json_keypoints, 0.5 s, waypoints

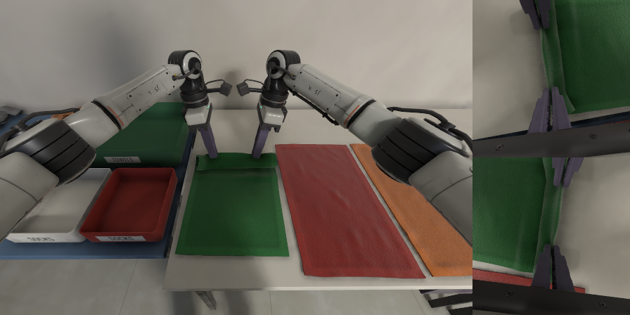R 579 -63 867, -11 17 -98, 99 1 -11, 5. L 579 74 867, -11 -17 -98, -99 -1 11, 5. Base. Head 0 46. Camera 151 0 1285, 70 0 -72, 0 -100 0
{"right": {"points": [592.4, -83.7, 984.4, 566.8, -63.1, 868.3, 591.2, -63.0, 865.6]}, "left": {"points": [591.3, 93.9, 984.5, 566.1, 73.5, 868.3, 590.9, 73.7, 865.5]}, "base": [0.0, 0.0, 0.000], "head": [0.001, 0.799]}

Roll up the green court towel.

{"right": {"points": [554.3, -83.3, 1004.9, 547.5, -63.1, 886.1, 573.4, -62.9, 887.4]}, "left": {"points": [553.3, 93.9, 1005.2, 546.4, 73.6, 886.4, 572.5, 73.6, 887.7]}, "head": [0.001, 0.798]}
